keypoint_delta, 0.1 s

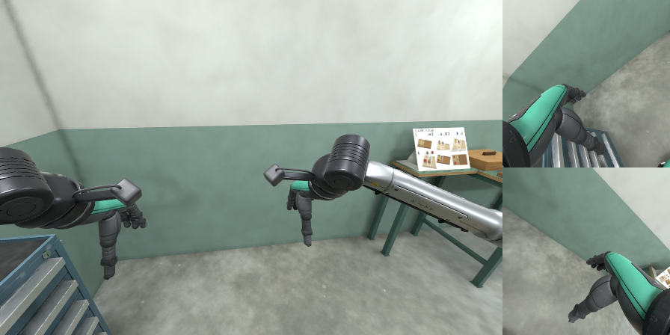R 114 301 353, 0 100 0, -9 0 100, 96, tips 15 -12 123, 21 106 124, 4 106 125, -13 107 122, -28 104 102. L -243 295 276, 0 100 0, 9 0 -100, 96, tips 15 12 123, 21 -106 124, 4 -106 125, -13 -107 122, -28 -104 102. Base. Head -5 20. Camera 572, 0 42 91, 100 -1 0

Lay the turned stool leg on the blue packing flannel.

R500500500 L500500500 B504500495
